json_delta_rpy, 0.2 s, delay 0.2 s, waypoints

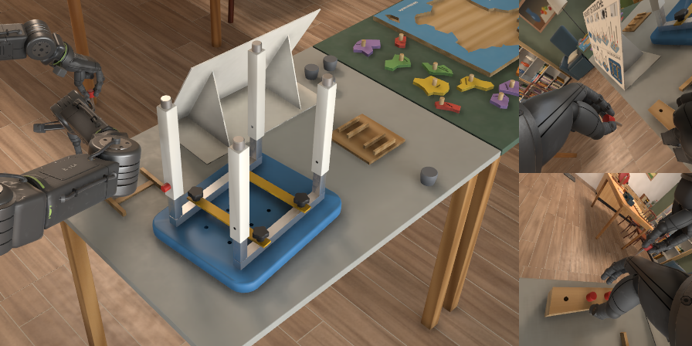R 579 110 89, 0 0 -100, 79 61 0, 46, tips 13 10 105, 20 69 106, 5 69 105, -8 34 55, -18 33 50. L 691 158 162, 1 0 -100, -93 38 -1, 8, tips 13 -27 104, 20 -46 105, 5 -49 105, -9 -36 47, -18 -35 43. Base. Camera -378 -938 1203, 65 38 -66, 51 -86 1

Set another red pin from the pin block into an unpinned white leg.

{"right": {"position": {"x": 0.3, "y": 0.5, "z": -8.8}, "rotation": {"roll": 0.1, "pitch": 0.0, "yaw": 0.4}, "grip": 0.46, "thumb": {"thumb_x": 0.0, "thumb_y": 5.0, "thumb_z": 0.0}, "index": {"index_x": 0.0, "index_y": -5.0, "index_z": 0.0}, "middle": {"middle_x": 0.0, "middle_y": -5.0, "middle_z": 0.0}, "ring": {"ring_x": -0.1, "ring_y": 0.3, "ring_z": 0.4}, "little": {"little_x": 0.3, "little_y": 0.0, "little_z": 0.0}}, "left": {"position": {"x": -0.3, "y": -0.6, "z": 0.1}, "rotation": {"roll": 0.8, "pitch": -0.2, "yaw": 0.0}, "grip": 0.00, "thumb": {"thumb_x": 0.2, "thumb_y": -9.1, "thumb_z": -2.7}, "index": {"index_x": -0.7, "index_y": 2.4, "index_z": -0.9}, "middle": {"middle_x": -0.3, "middle_y": 6.3, "middle_z": -3.0}, "ring": {"ring_x": 0.7, "ring_y": 1.5, "ring_z": 0.6}, "little": {"little_x": 0.5, "little_y": 0.9, "little_z": 0.9}}, "base": {"forward": 0.0, "left": 0.4, "turn_left": 0.0}}
